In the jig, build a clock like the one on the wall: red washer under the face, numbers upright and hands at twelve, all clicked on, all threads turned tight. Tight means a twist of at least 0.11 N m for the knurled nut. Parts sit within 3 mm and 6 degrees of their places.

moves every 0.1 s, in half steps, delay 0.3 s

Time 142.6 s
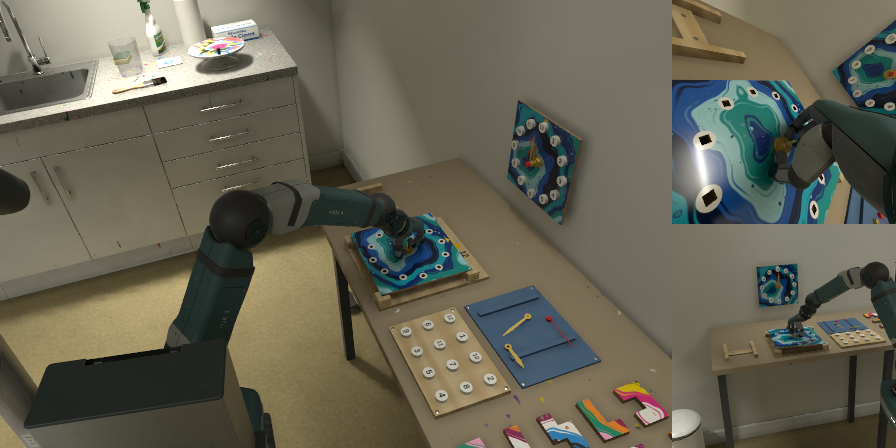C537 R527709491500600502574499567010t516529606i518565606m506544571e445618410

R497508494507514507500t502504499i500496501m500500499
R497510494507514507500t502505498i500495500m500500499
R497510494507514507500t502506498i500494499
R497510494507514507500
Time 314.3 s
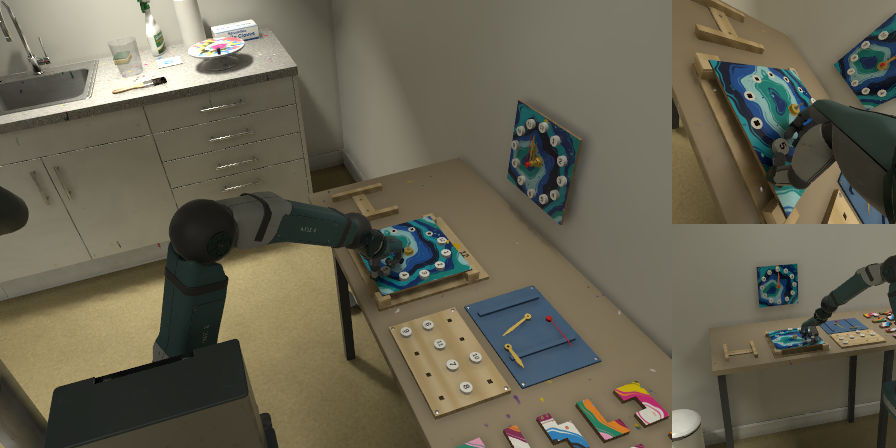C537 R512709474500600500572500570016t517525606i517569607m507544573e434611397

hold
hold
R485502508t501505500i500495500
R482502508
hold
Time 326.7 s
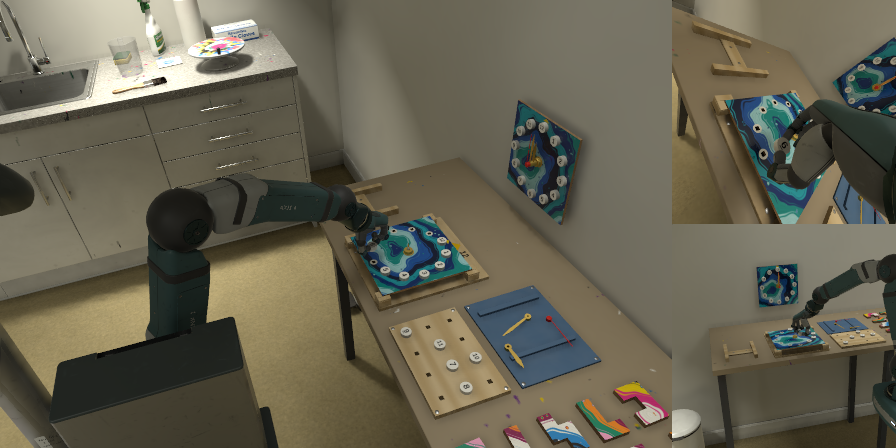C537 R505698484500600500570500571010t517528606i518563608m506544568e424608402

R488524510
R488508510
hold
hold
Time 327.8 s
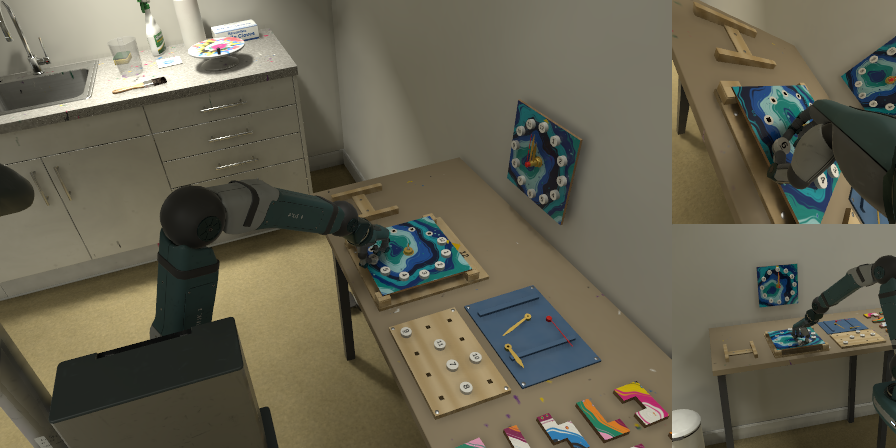C537 R505708484500600500570500571010t517528606i518563608m506544568e428610406

hold
hold
hold
hold
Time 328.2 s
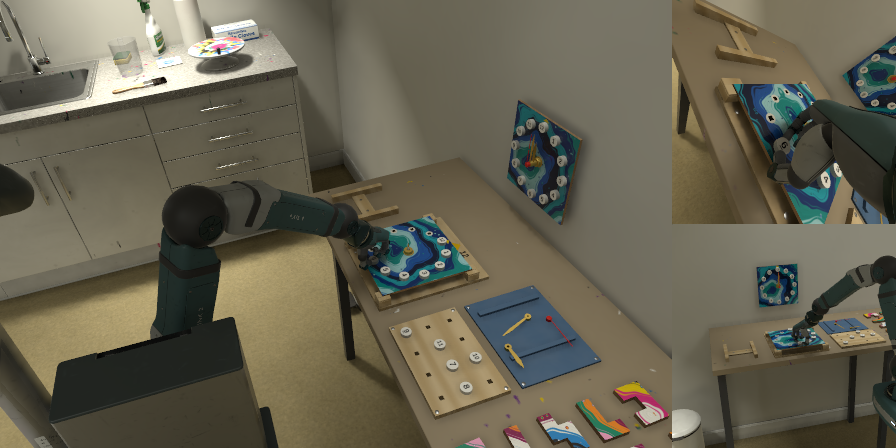C537 R505709484500600500570500571010t517528606i518563608m506544568e429610406

Ri500499500
Ri500499500
Rt500498500i500502500
Rt500495500i500504499
hold
Ri499504500m500500501
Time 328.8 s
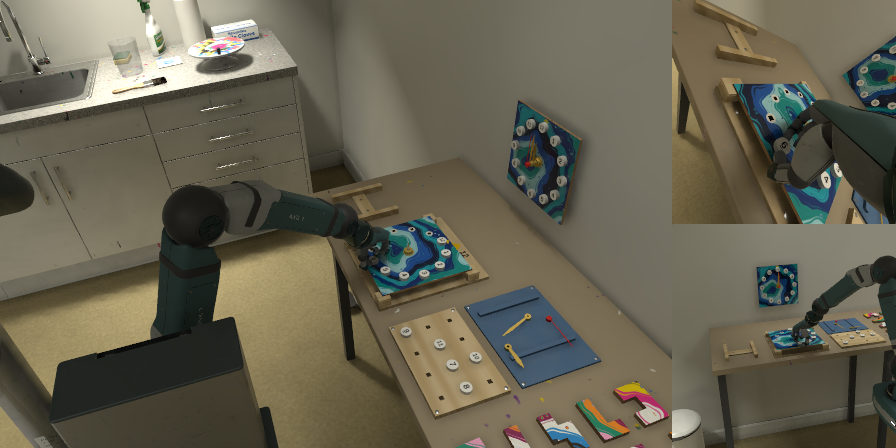C537 R505709484500600500570500571010t517528606i518563608m506544568e429610406

Rt500501500m500500503
Rt500501500m500500504
R488498510m500500504
R488492510m500500503
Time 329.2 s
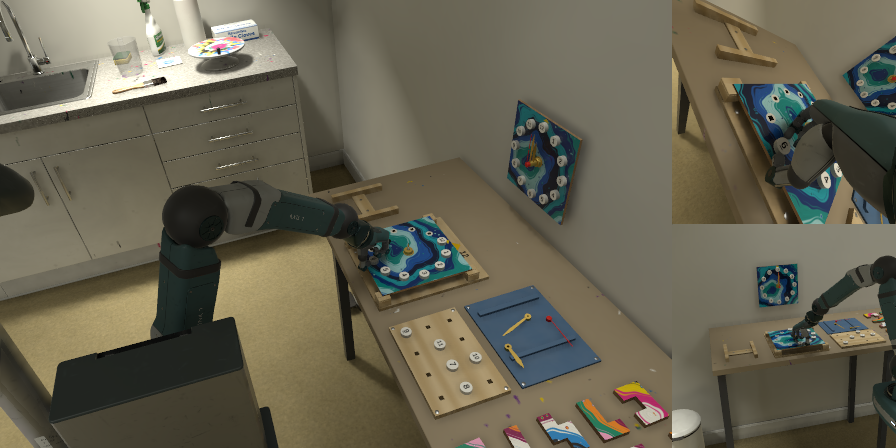C537 R505709484500600500570500571017t517524606i518567607m506544569e429610406

R486486509
R486484509
R488488510
R486494512
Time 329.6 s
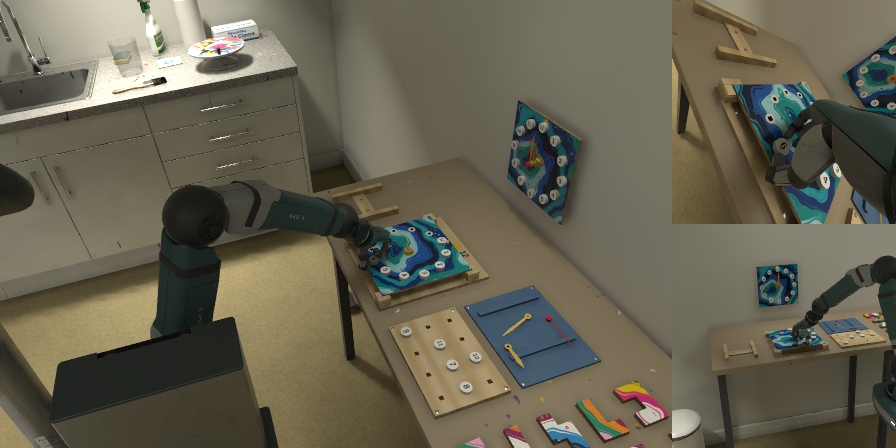C537 R506709484500600500570500571016t517525606i517569608m506543573e428610406

hold
hold
hold
R486500509t501505500i501495500
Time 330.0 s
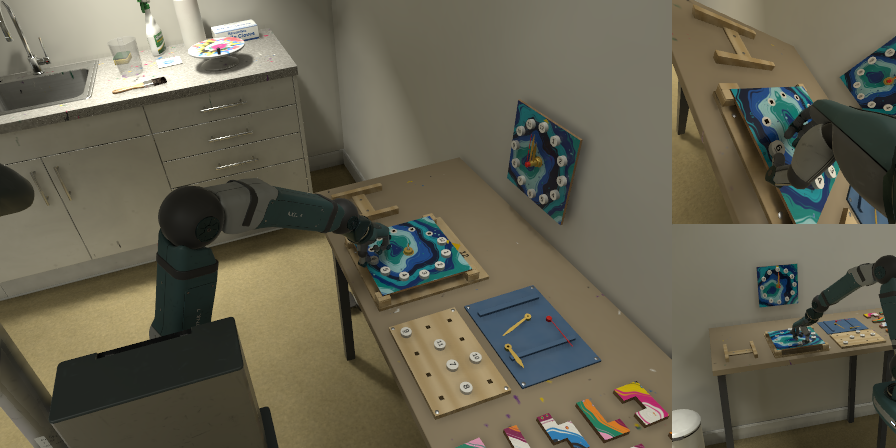C537 R506706484500600500570500571016t517525606i517569608m506543574e428610405

hold
Rt500505500i500495500
R486502509i501495500
Ri501495500
R486500509t500497500i501495500
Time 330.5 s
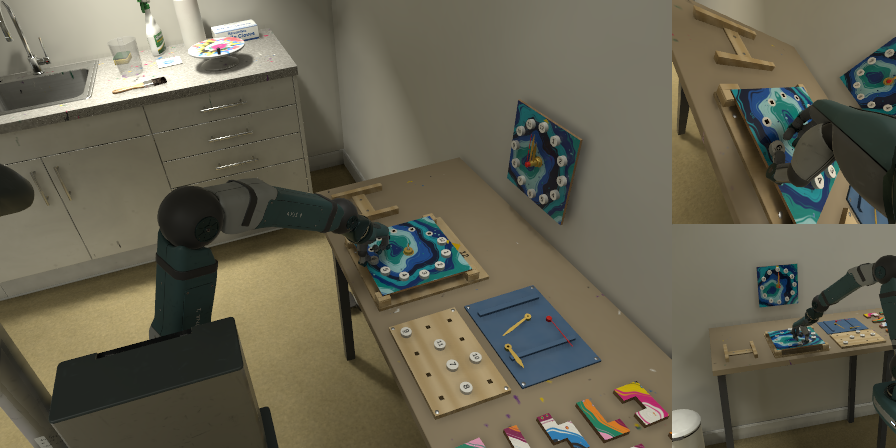C537 R505706484500600500570500571011t518528606i518565608m506543574e427610405

Rt500496500i500495500
Ri500495500
Ri501495500
Ri501495500
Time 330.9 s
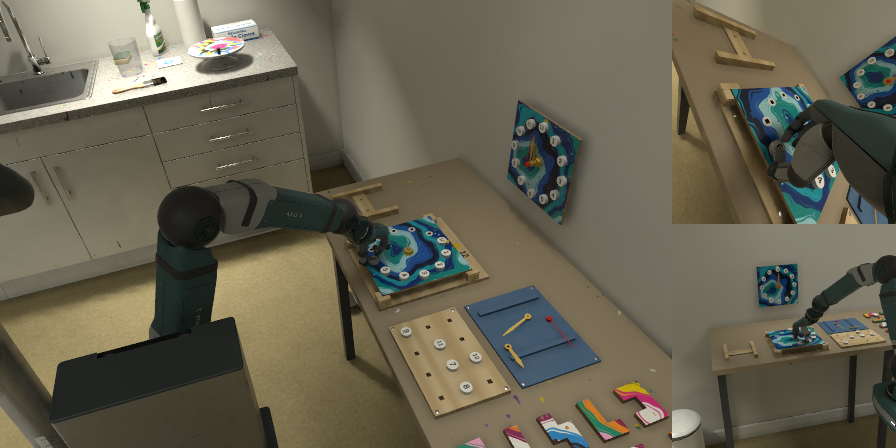C537 R505706484500600500570500571007t517529606i519559608m506543574e427610405

R488506510t500501500i500499500
R488510510t500507498i500495497m500500499
R486514509t500505500i500497500m500500501
R486514509t500505500i500497500
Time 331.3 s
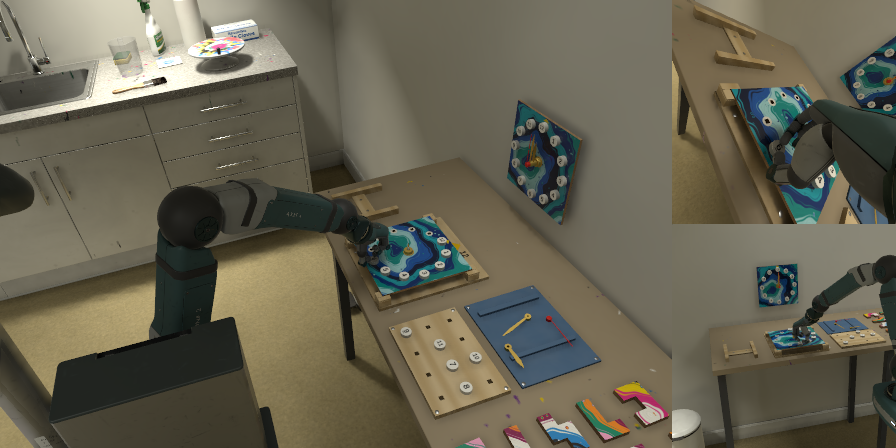C537 R505706484500600500570500571007t517527607i519554608m506543574e427610405

R486514509t500504501m500500501
R486520509t500505500i500500501
R485524508t500505501
R485528508t500505501
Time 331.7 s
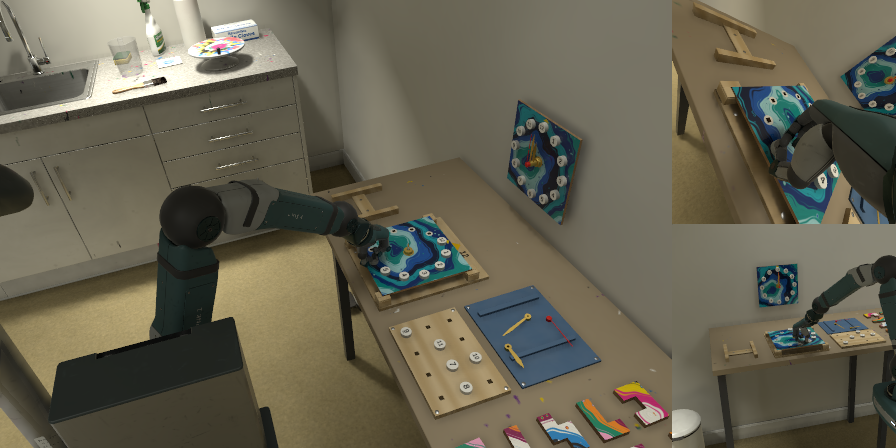C537 R505708484500600500570500571000t517533606i519551607m506543574e428610406

R485532508
R485536508
R485536508t501503501
R485536508
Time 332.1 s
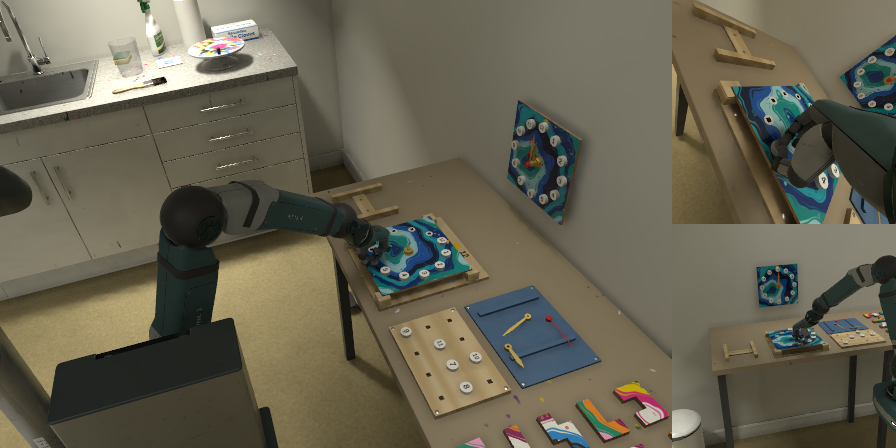C537 R506708484501600501570499571000t517537605i520550606m506543574e428610406

hold
R485536508
R485532508t501494502i498513503
R485516508t500483503i496525502
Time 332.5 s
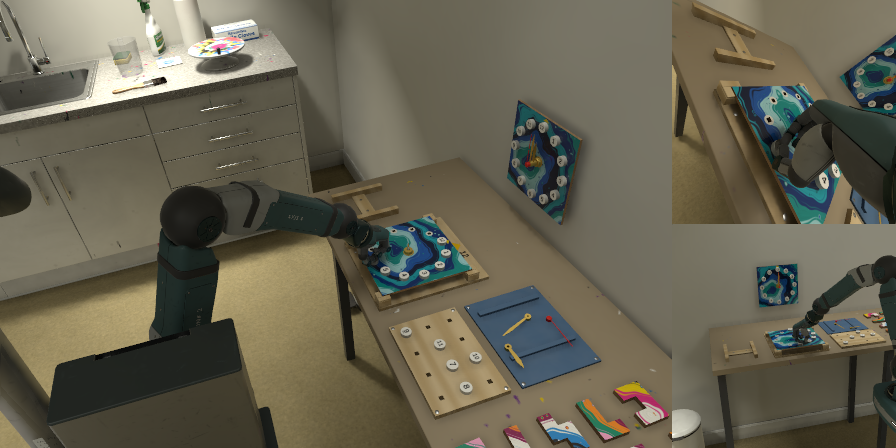C537 R506708484501600501570498571000t517538605i520550605m506543574e429610406

R485494508t500480503i496528502
R488470508t501481502i496526502
R489452506t501488500i499507500
R493450513t500500499i500495501
R498462520t499504500i501491501
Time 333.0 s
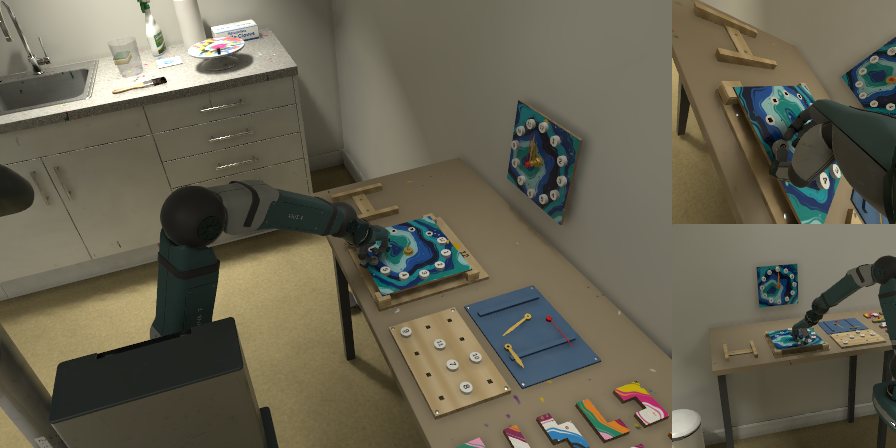C537 R505708484500600500570500571014t517527606i517570607m506543574e428610406

R508478532t499505500
R517492543
R521498547
R518500542t500501500
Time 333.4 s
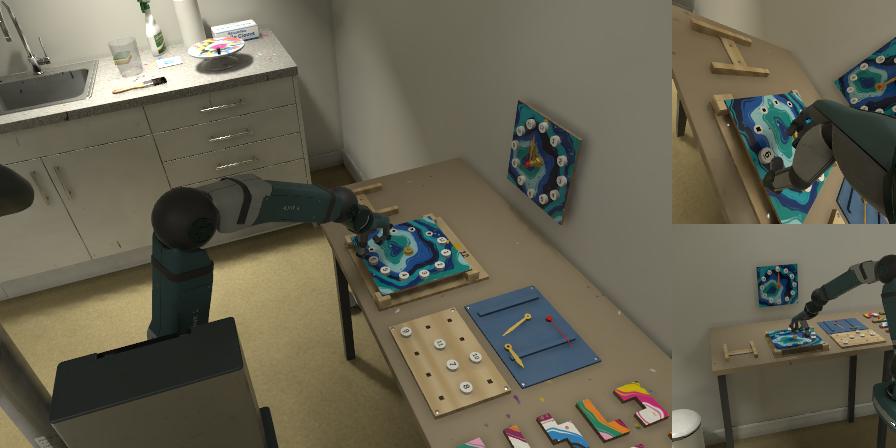C537 R506698485500600500570500571024t517520606i516574608m506543574e426609404

R504500528
hold
R488500510
hold
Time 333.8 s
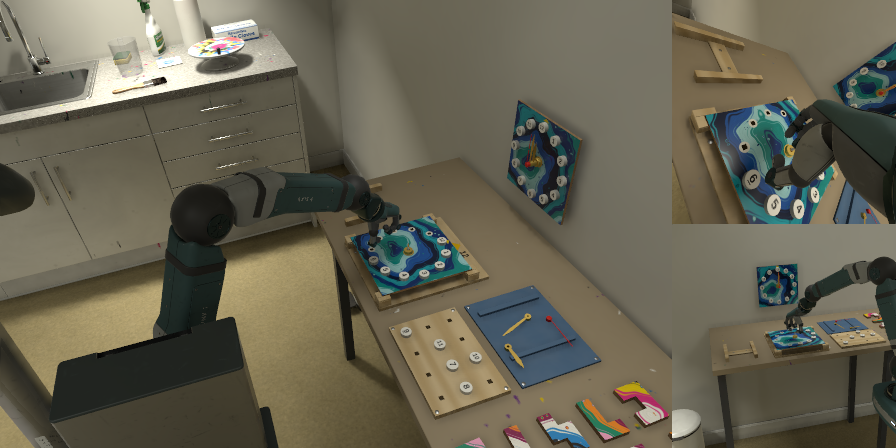C537 R513697492500600500570501571019t517523606i517571608m506543574e432612409

hold
B494500500
B483500501
B471500501
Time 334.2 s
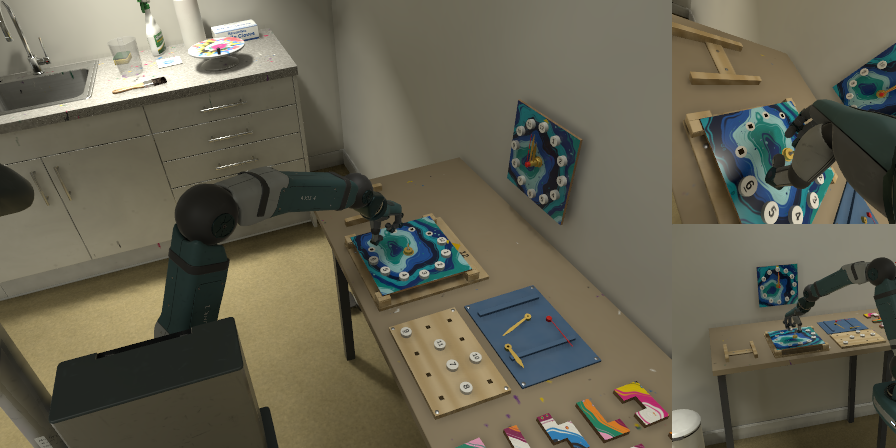C537 R514697493500600500570500571019t517523606i517571608m506543574e432612410

B460500500
B451500499
B444500500
B438500500
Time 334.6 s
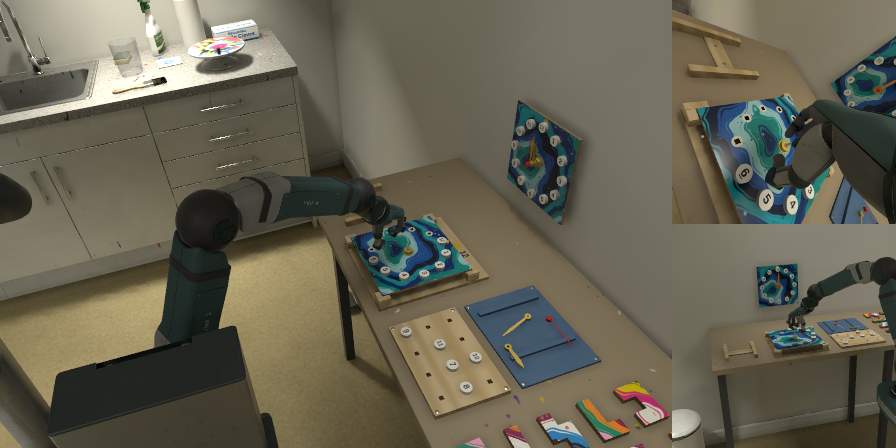C537 R516697487500600500570500571019t517523606i517571608m506543574e434612404

B435500500
B434500500
B435500501
B439500500
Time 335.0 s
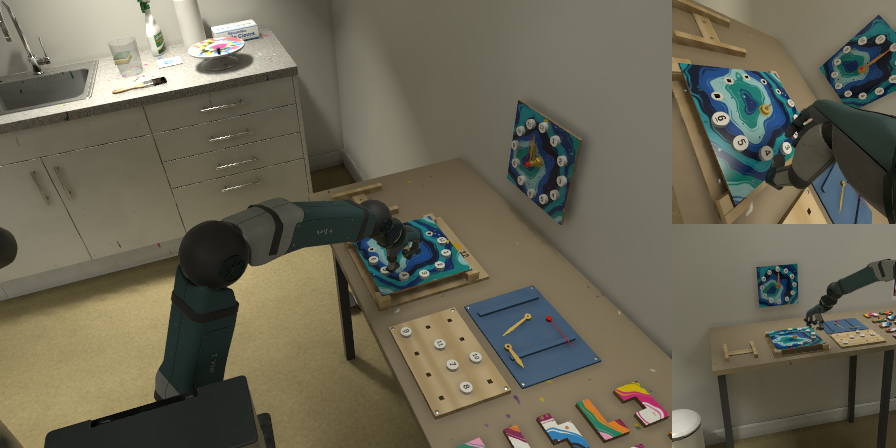C537 R523697465500600500570500571019t517523606i517571608m506543574e441612381

B445500500
B453500500
B462500500
B473500500
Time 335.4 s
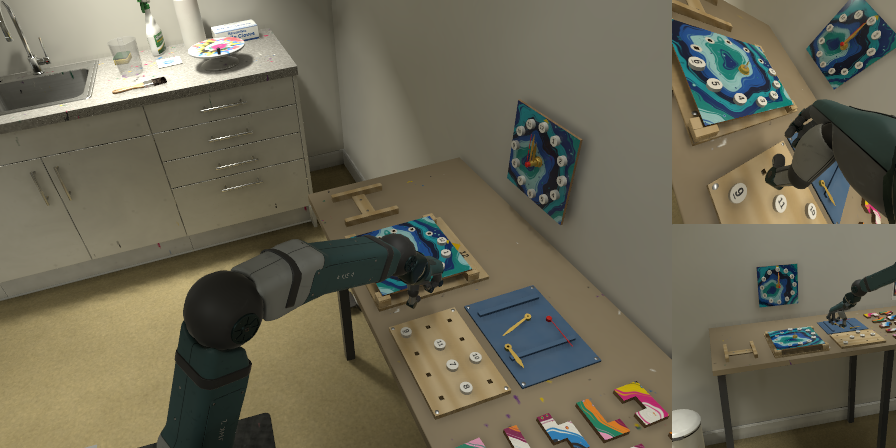C537 R531697438500600500570500571019t517523606i517571608m506543574e449612355

B485500500
hold
hold
hold
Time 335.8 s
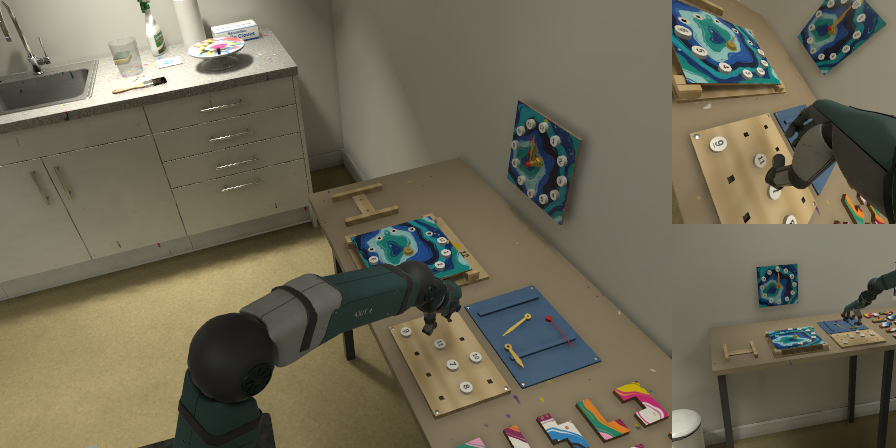C537 R536697421500600500570500571019t517523606i517571608m506543574e454612339

hold
R486502509
hold
hold
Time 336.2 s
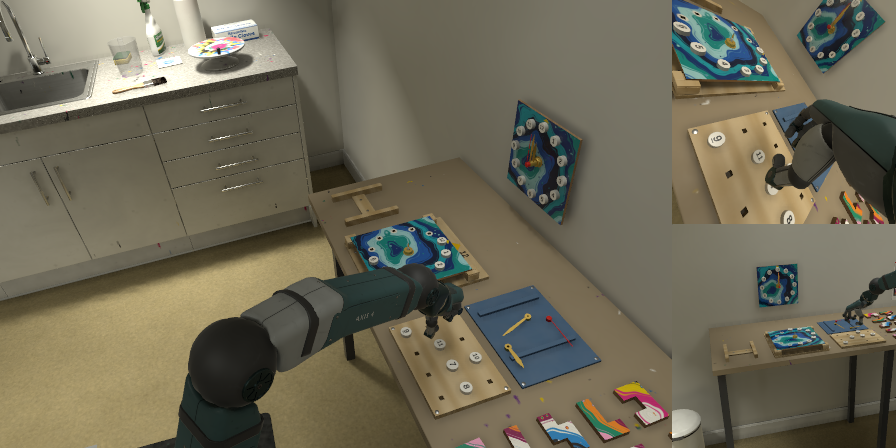C537 R536697421500600500570500571019t517523606i517571608m506543574e455612337

hold
hold
R486522512t500501500i500499500
R486544512i500498499m500500499
R488564513t500499500i500499500m500501500
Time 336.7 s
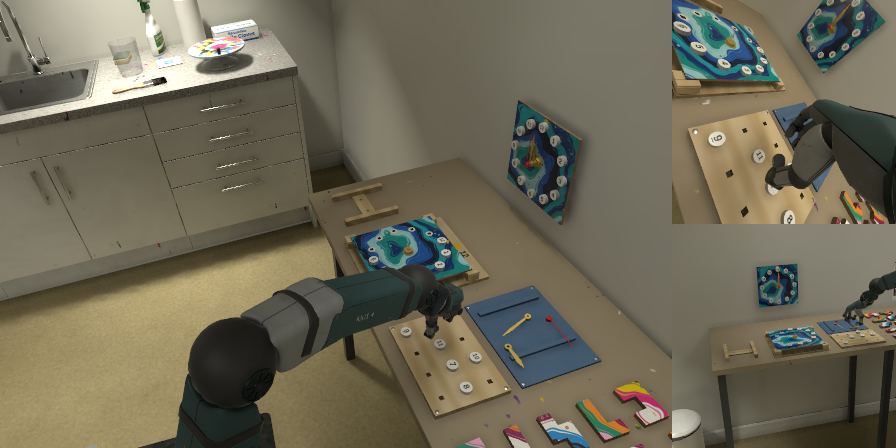C537 R536697421500600500570500571019t517523606i517571608m506543574e455612337

R488570513t501500500
R488562510m500500501
R486546509t500501500
R486522509
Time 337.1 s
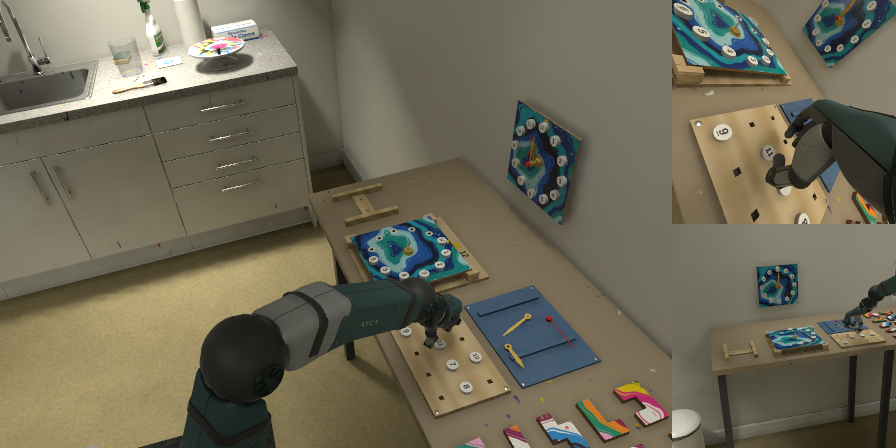C537 R536707421500600500570500572018t517524606i517570607m506544574e457613340

R488508510
hold
hold
hold
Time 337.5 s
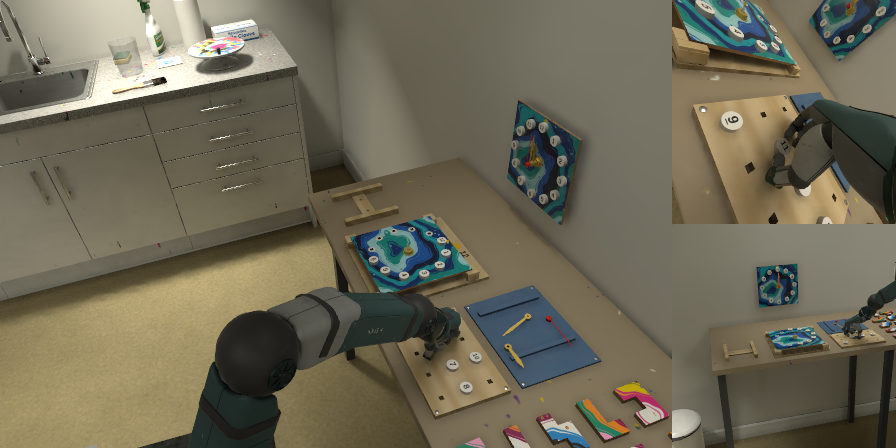C537 R536715421500600500570500572018t517524606i517570608m506543575e460616343

hold
hold
R488500508
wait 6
Rt501505500i501495500
hold
Ri501495500
Ri500495500
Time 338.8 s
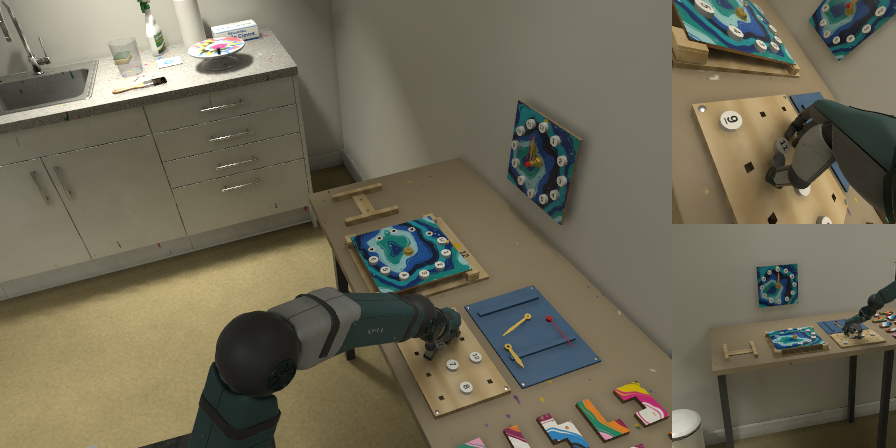C537 R537715421500600500570500571017t517524606i517570608m506543575e460616343

Rt499497500i500495500
Rt500497500i500499500
Rt500500499i500499499m500500498
Rm500500497
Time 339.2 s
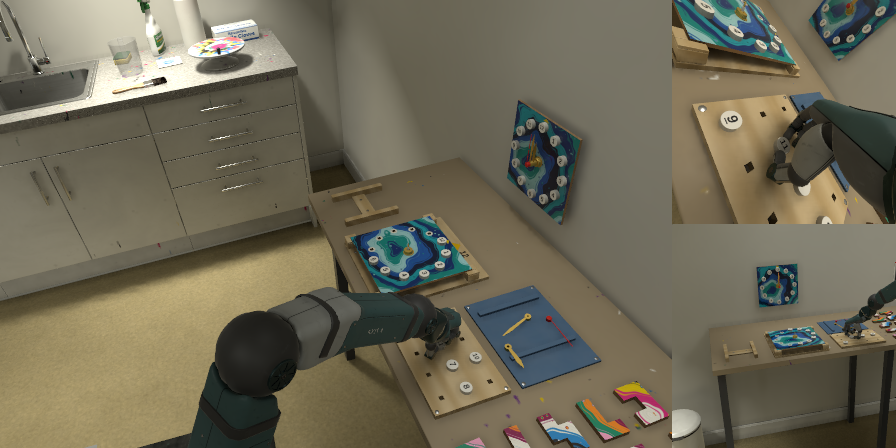C537 R536715421500600500570500571011t518528606i518565608m506543575e460616343

Rt500503499i500498499
Rt500502500m500500497
Rm500500497
Ri500497499m500500497
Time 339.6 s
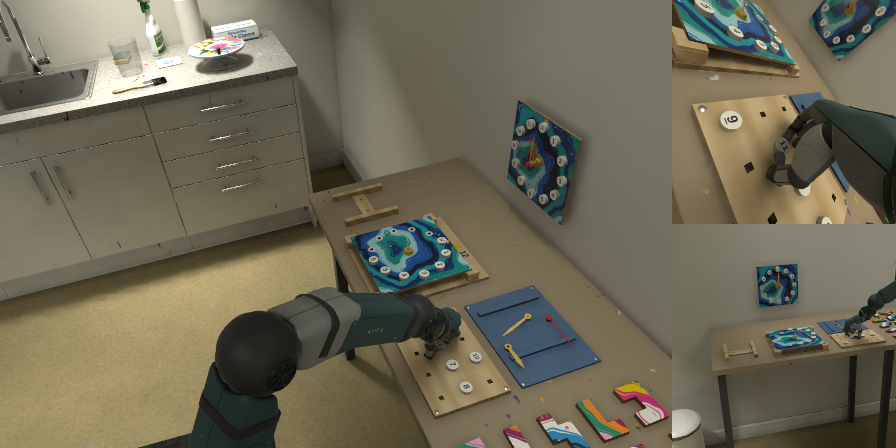C537 R537715421500600500570500571011t517527606i518563608m506543573e460616343

hold
R486496509
R486488509
R488474510
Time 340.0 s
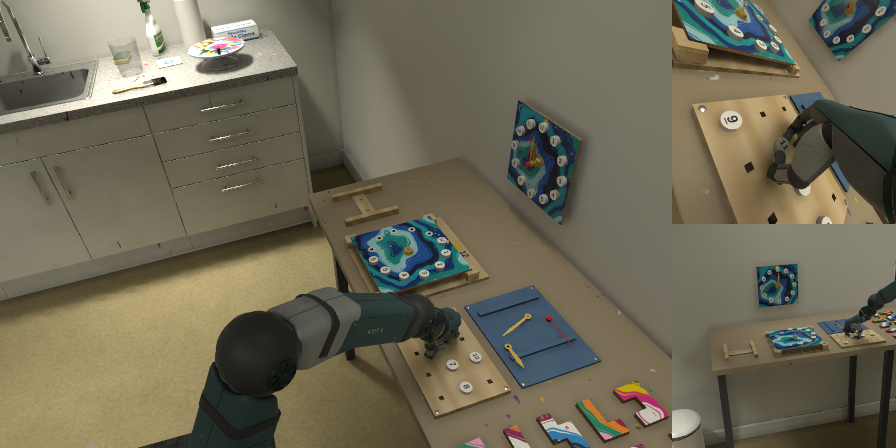C537 R536715421500600500570500571010t517528606i518563608m506544570e460616343

R488462510
R491446513
R496432519
R512440534
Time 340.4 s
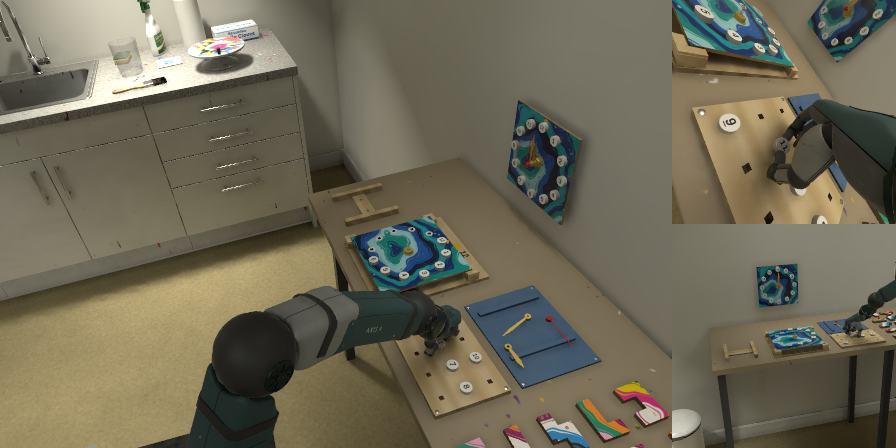C537 R536712421500600500570500571010t517528606i518563608m506543569e460615342

R533464553
R546486568
R554494575
R554496575
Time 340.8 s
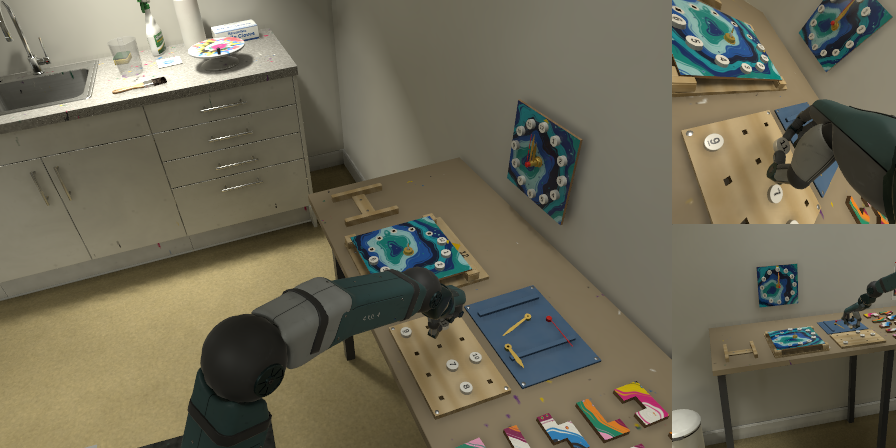C537 R539700424500600500570500572010t517528606i518563608m506543569e458614341

R555500573
R545500564
R529500549
R512500531
